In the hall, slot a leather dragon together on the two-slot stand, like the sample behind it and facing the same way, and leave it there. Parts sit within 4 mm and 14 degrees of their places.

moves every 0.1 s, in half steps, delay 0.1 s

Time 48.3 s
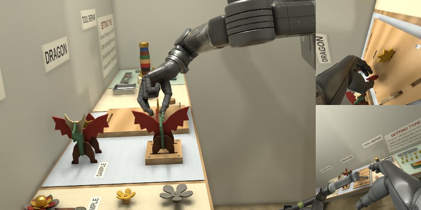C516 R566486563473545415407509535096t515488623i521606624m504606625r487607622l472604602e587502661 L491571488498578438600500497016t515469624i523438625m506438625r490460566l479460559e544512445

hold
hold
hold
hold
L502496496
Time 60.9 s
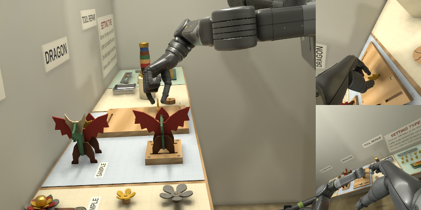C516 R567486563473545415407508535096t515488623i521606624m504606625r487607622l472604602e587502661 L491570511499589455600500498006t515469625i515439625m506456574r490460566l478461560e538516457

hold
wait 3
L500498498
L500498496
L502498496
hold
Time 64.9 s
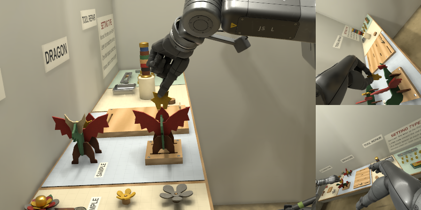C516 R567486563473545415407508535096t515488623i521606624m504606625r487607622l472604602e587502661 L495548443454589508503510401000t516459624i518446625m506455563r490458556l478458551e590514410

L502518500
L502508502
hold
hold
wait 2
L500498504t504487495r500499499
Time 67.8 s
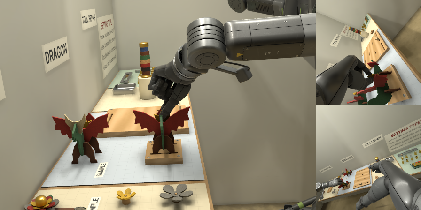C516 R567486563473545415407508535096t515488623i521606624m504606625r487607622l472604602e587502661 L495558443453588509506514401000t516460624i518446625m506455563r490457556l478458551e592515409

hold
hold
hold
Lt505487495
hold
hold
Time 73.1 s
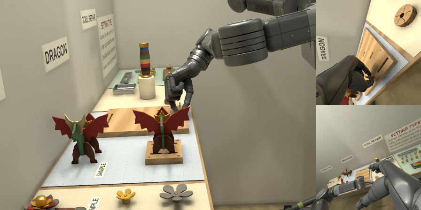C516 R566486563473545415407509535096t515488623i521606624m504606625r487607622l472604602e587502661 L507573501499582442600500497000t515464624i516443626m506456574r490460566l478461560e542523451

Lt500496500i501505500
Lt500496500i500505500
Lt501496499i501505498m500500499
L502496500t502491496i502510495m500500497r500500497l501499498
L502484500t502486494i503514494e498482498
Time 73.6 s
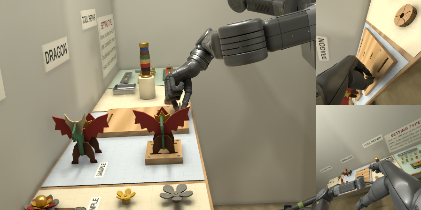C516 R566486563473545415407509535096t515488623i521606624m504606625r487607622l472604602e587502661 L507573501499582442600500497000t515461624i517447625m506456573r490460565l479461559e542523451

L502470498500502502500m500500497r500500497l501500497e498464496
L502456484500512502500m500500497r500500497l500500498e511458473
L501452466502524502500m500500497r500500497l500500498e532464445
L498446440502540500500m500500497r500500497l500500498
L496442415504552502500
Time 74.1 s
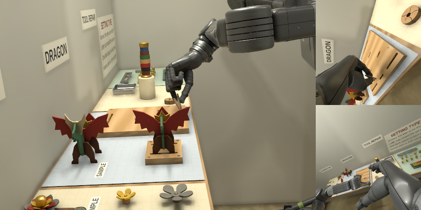C516 R566486564473545415407509535096t515488623i521606624m504606625r487607622l472604602e587502661 L507565497491582443599501486000t515460623i519447626m506456569r490460561l479460555e544515445

L496440397504562502500m500500497r500499497l500499498
L495442389504566502500
L495448389504564502500t503489496m500500497l500499498
L494454395504560504500r499499498l500499498
L491460403504556504500
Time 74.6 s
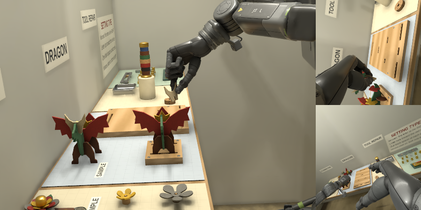C516 R567486563473545415407508535096t515488623i521606624m504606625r487607622l472604602e587502661 L504550469461583461574504433000t515460623i519447625m506456564r490459557l478459552e589514410

L491464409504552504500t503488496m500499498r500499499
L491468411504550504500
L491472411502550502500
L491476413502550502500
L490480415502550502500
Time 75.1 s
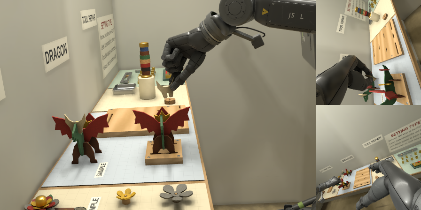C516 R567486563473545415407508535096t515488623i521606624m504606625r487607622l472604602e587502661 L501543446446583484539508408000t515460624i519447625m506455562r490458556l478458551e606516407

L491486413502550504500
L490494417502548504500
L491506431502540502500t504488496r499499499
L493516451502530502500
L497524474500518502500
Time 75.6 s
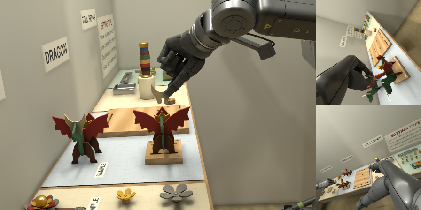C516 R567486563473545415407508535096t515488623i521606624m504606625r487607622l472604602e587502661 L499543427442581507503511401000t515460624i519447625m506455562r490457556l478458551e599515407

L501524490
hold
L502502500
L500498502500500500500
hold
hold
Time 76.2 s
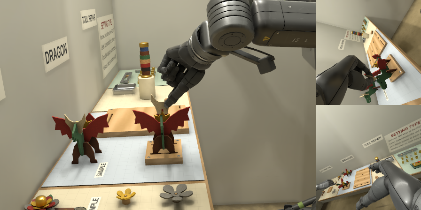C516 R567486563473545415407508535096t515488623i521606624m504606625r487607622l472604602e587502661 L499546426442581509499511401000t516460624i519447626m506455562r490457556l478458551e598515408

L500500502506494499500t505488495
L500502502514488497500
L500502500518482498500
L500502502518482498500
L500504502514486497500
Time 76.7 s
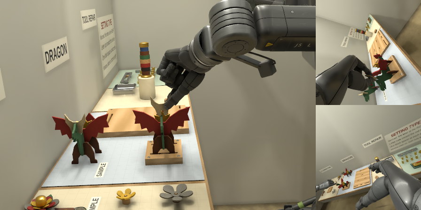C516 R567486563473545415407508535096t515488623i521606624m504606625r487607622l472604602e587502661 L498547426442581511507518402000t517460623i519447626m506455562r490457556l478458551e600515407

L500506502
L502508502
L502510502
L502510502
L500506500
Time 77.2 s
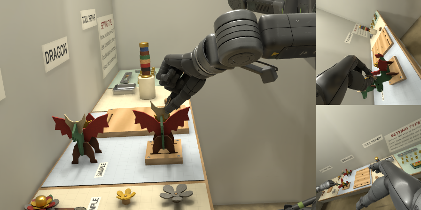C516 R567486563473545415407508535096t515488623i521606624m504606625r487607622l472604602e587502661 L498550426443581513513525404000t517460623i519447626m506455562r490457556l478458551e601516407

L500504500
L500506502
L500506502
L502508502
L502508502
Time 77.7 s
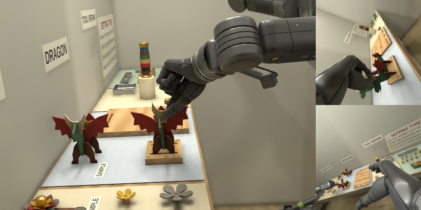C516 R567486563473545415407508535096t515488623i521606624m504606625r487607622l472604602e587502661 L498551426443581513513525404000t517460623i519447626m506455562r490457556l478458551e601516407

L500494502
hold
L500490502
L502498502
hold
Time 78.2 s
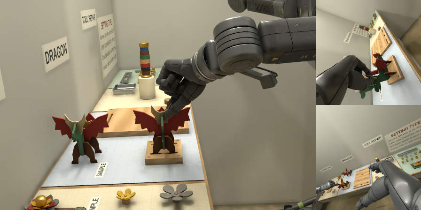C516 R567486563473545415407508535096t515488623i521606624m504606625r487607622l472604602e587502661 L498551426443581513513525404000t517460623i519447626m506455562r490457556l478458551e601516407

hold
hold
hold
L502498502498504500500
L502496500494514497500
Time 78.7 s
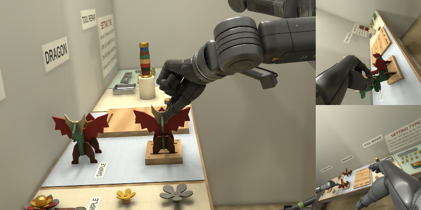C516 R567486563473545415407508535096t515488623i521606624m504606625r487607622l472604602e587502661 L498552426443581513513525404000t517460623i519447626m506455562r490457556l478458551e601516407

L500498500492518495500
L498502500494512495500
L500506502
L502506502
L502504500t503489497i501515494
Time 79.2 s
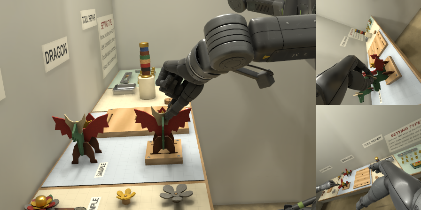C516 R567486563473545415407508535096t515488623i521606624m504606625r487607622l472604602e587502661 L498553425446583515504520402000t517460623i519447626m506455562r490457556l478458551e597515408

L500502500
hold
Lt503487495
hold
L502498502
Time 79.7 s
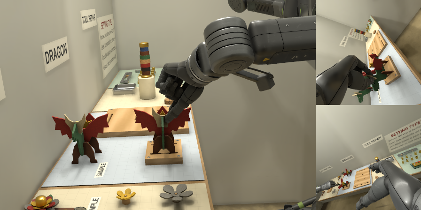C516 R567486563473545415407508535096t515488623i521606624m504606625r487607622l472604602e587502661 L498553425446583515504521402000t517461624i520448626m506455562r490457556l478458551e597515408

hold
Lt502492498i499509496
L500498502500500502500t500499500i499501500
Lt500501500i500499500
Lt500501500i501499500
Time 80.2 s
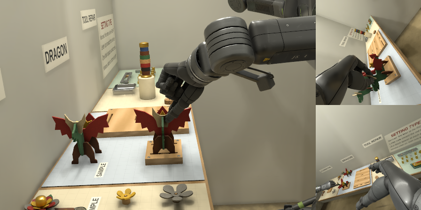C516 R567486563473545415407508535096t515488623i521606624m504606625r487607622l472604602e587502661 L498553425446583515504521402000t517462624i520447626m506455562r490457556l478458551e597515408

Lt501502500i501499500
Lt501502500i501498500
Lt500507500i499491500m500501503r500501502l500501502
L502494502t499508500i497490500m500502507r500501503l501502503
L502488502t498506500m500501509r500502507l501503504
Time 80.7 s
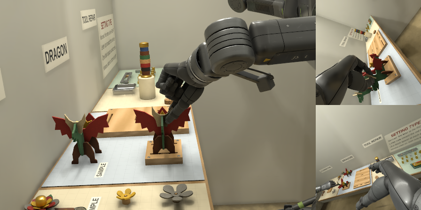C516 R567486563473545415407508535096t515488623i521606624m504606625r487607622l472604602e587502661 L498553425446583515504521402004t517467624i520440626m506456564r490458557l478459552e597515408

L502480500500500498500i497496500r500500505l501501505
L502472500i497499499m500499505r500500503
L506458503m500500503r500500502l500499503
L518448506r500500502l500500502
L543442510r500500502
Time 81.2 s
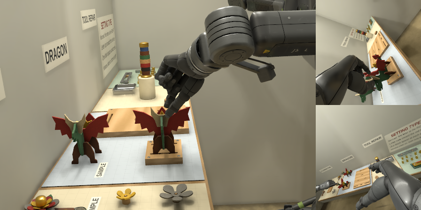C516 R567486563473545415407508535096t515488623i521606624m504606625r487607622l472604602e587502661 L499547425446583515504521402011t516472624i516435625m506457574r490459563l478460558e598515408

L565448514r500500502
L575456515
L573466515r500501501
L563478514
L547486511
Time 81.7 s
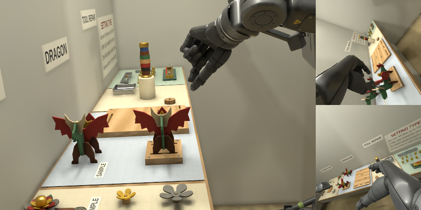C516 R567486563473545415407508535096t515488623i521606624m504606625r487607622l472604602e587502661 L515536428446583515505520402011t516472624i515435625m506457574r490460566l478461559e614517406

L529490507e524512500
L516494506
hold
hold
L500498502
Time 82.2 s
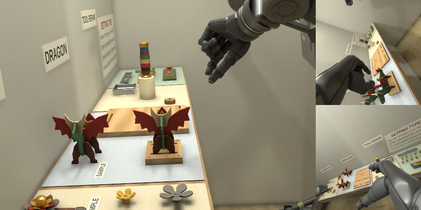C516 R567486563473545415407508535096t515488623i521606624m504606625r487607622l472604602e587502661 L521535429446583515505521402011t516472624i515435625m506457574r490460566l478461559e618518406

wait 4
L498498504
hold
L500498504
hold
hold
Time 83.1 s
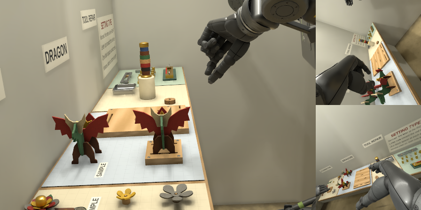C516 R567486563473545415407508535096t515488623i521606624m504606625r487607622l472604602e587502661 L521535430446583515504521402011t516472624i515435625m506457574r490460566l478461559e617518406

hold
hold
hold
hold
hold
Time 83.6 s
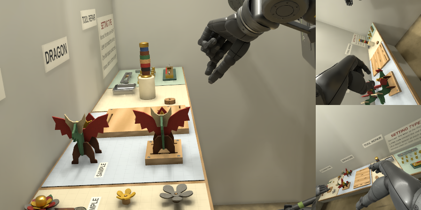C516 R567486563473545415407508535096t515488623i521606624m504606625r487607622l472604602e587502661 L521535430446583515504521402011t516472624i515435625m506457574r490460566l478461559e617518406

done
